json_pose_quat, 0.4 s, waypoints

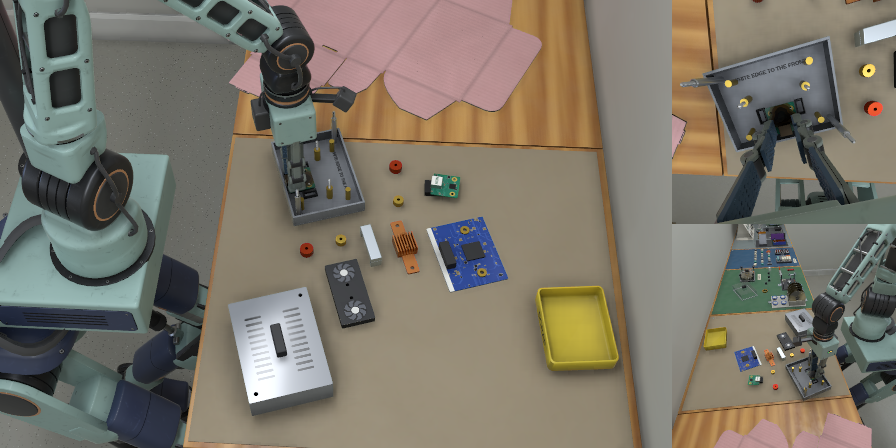R 290 162 37, 0 0 -100, 31 -95 0, 25. Base. Camera 417 -712 1176, -4 56 -82, 100 6 -1
{"arm": {"position": [0.290, 0.162, 0.037], "rotation": [0.002, -0.988, -0.157, -0.001], "gripper": 0.025}, "base": [0.000, 0.000, 0.000]}

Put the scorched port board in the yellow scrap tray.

{"arm": {"position": [0.289, 0.162, 0.037], "gripper": 0.000}}
